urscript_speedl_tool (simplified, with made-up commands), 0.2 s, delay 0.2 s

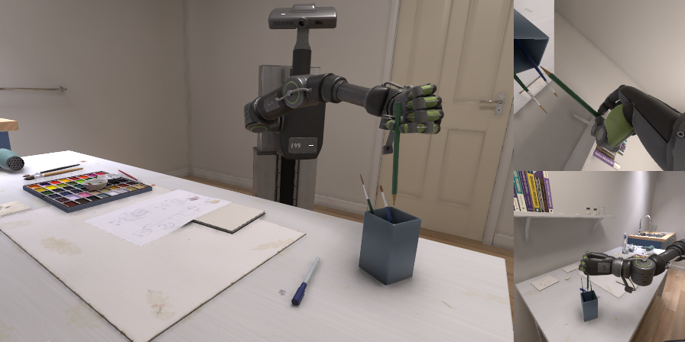R 223 53 512, -82 6 -57, 57 -7 -82, 0, tips 18 38 96, 22 57 96, 7 50 64, -12 46 59, -26 45 54. Camera 317, 1 25 97, 100 -2 0

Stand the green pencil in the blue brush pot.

speedl(in_tool([0.158, -0.006, 0.005, 0.00, 0.00, 0.00]), a=5)
rq_move(255)
set_thumb([0.000, 0.000, 0.000])
set_index([0.000, 0.000, 0.000])
set_middle([0.000, 0.000, 0.000])
set_ring([0.000, 0.000, 0.000])
set_little([0.000, 0.000, 0.000])
